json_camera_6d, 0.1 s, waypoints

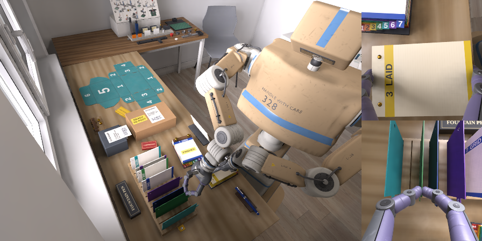R 26 281 846, -46 76 45, -51 -65 57, 0, tips 0 -6 145, 0 5 145. L 177 226 1016, -30 35 89, 86 -30 41, 126, tips 0 79 142, 0 -81 142. Base. Camera 914, 7 -69 -72
{"right": {"position": [0.026, 0.281, 0.846], "rotation": [-0.727, -0.034, -0.685, -0.507, -0.646, 0.570], "gripper": 0.000, "thumb": [0.000, -0.006, 0.145], "index": [0.000, 0.005, 0.145]}, "left": {"position": [0.177, 0.226, 1.016], "rotation": [-0.412, -0.886, 0.214, 0.860, -0.301, 0.412], "gripper": 0.126, "thumb": [0.000, 0.079, 0.142], "index": [0.000, -0.081, 0.142]}, "base": [0.000, 0.000, 0.000]}

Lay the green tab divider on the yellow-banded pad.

{"right": {"position": [0.027, 0.281, 0.845], "rotation": [-0.731, -0.027, -0.682, -0.507, -0.648, 0.569], "gripper": 0.000, "thumb": [0.000, 0.019, 0.128], "index": [0.000, -0.031, 0.118]}, "left": {"position": [0.176, 0.232, 1.023], "rotation": [-0.423, -0.880, 0.215, 0.856, -0.311, 0.412], "gripper": 0.126, "thumb": [0.000, 0.072, 0.145], "index": [0.000, -0.068, 0.147]}, "base": [0.001, 0.000, -0.001]}
